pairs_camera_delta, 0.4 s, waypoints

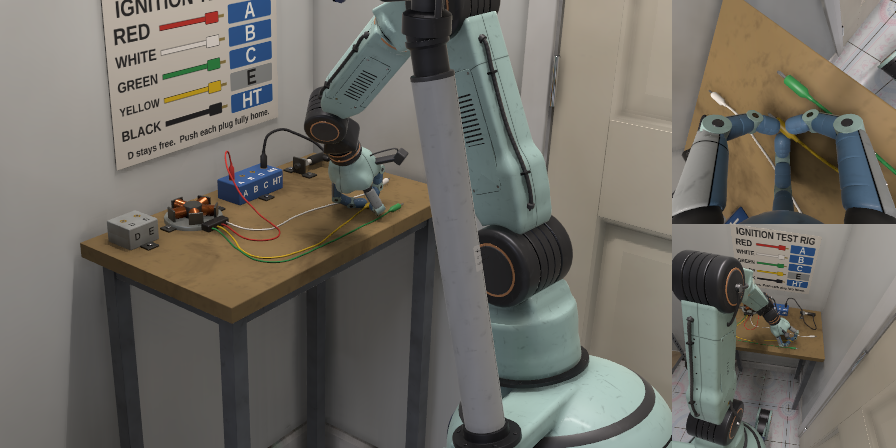R 65 -36 1783, 31 58 75, -49 77 -40, 10, tips 0 -14 132, 11 4 132, -12 5 132. Base. Camera 1480, 1 -92 -40

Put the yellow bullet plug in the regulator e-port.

position x=-2 y=-10 z=-6 rotation rx=+0.1 ry=+0.1 rz=-0.1 grip=-10 thumb thumb_x=+0 thumb_y=+5 thumb_z=-3 index index_x=-9 index_y=-2 index_z=-6 middle middle_x=+9 middle_y=-3 middle_z=-5 | base forward=+0 left=+0 turn_left=+0.0
